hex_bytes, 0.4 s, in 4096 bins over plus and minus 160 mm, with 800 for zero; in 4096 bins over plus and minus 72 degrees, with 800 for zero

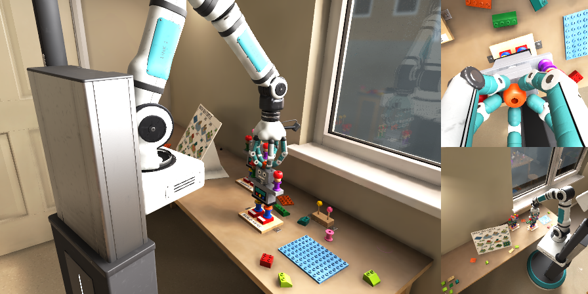R 163 394 910, 0 100 -1, -60 -1 -80, 33, tips 0 -23 145, 21 -7 145, 14 20 145, -16 22 146, -24 -8 145. Base. Camera 619, 0 35 94, 100 -1 0

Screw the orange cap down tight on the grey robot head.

7F080880E8097FB34CC778007E38138267F381480480780D80A7F780E80C80380D800800800
